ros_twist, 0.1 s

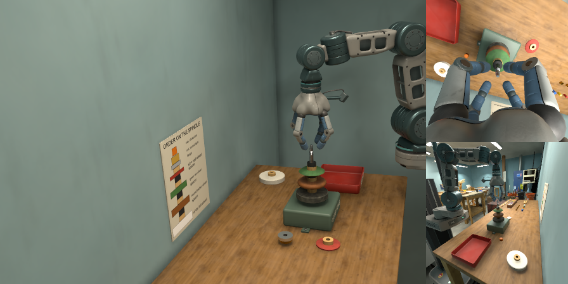R 513 169 257, 1 0 -100, 41 91 0, 44, tips 0 -32 157, 31 0 157, 0 32 157, -32 0 157. Base. Camera 217 1485 724, 41 -86 -32, -91 -41 -8

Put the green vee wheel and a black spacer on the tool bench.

twist: {linear: {x: 0.000, y: 0.000, z: -0.197}, angular: {x: 0.00, y: 0.00, z: 0.00}}
gripper: {position: 0.044}
thumb: {thumb_x: 0.000, thumb_y: 0.000, thumb_z: 0.000}
index: {index_x: 0.000, index_y: 0.000, index_z: 0.000}
middle: {middle_x: 0.000, middle_y: 0.000, middle_z: 0.000}
ring: {ring_x: 0.000, ring_y: 0.000, ring_z: 0.000}
cmd_vel: {linear: {x: 0.000, y: 0.000}, angular: {z: 0.00}}
